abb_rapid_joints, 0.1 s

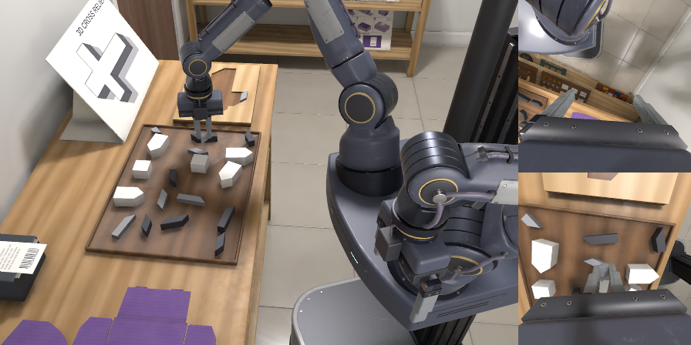R joints 43 28 22 101 -38 51 -81, 414 -407 75, -1 0 -100, -98 17 1, 16. L joints -34 -26 -17 120 -26 92 20, 230 279 296, 0 0 -100, 0 100 0, 110. Torso joints 462. Base. Camera 534 646 930, -18 -70 -69, -97 26 -1
T_ROB_R: MoveAbsJ [43.4,27.7,22.0,101.3,-37.5,50.7,-80.6], vmax, fine, tool0;
T_ROB_R: g_MoveTo 16.2;
T_ROB_L: MoveAbsJ [-34.1,-26.3,-17.2,120.1,-26.5,92.0,19.7], vmax, fine, tool0;
T_ROB_L: g_MoveTo 110.0;
Set_torso [462.3];
Set_base [0.0,0.0,0.0];

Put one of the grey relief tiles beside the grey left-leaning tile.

T_ROB_R: MoveAbsJ [52.0,26.2,21.8,99.5,-35.1,50.2,-88.1], vmax, fine, tool0;
T_ROB_R: g_MoveTo 9.2;
T_ROB_L: MoveAbsJ [-34.1,-26.3,-17.3,120.3,-26.5,91.8,19.7], vmax, fine, tool0;
Set_torso [463.4];
Set_base [0.1,-0.3,0.0];
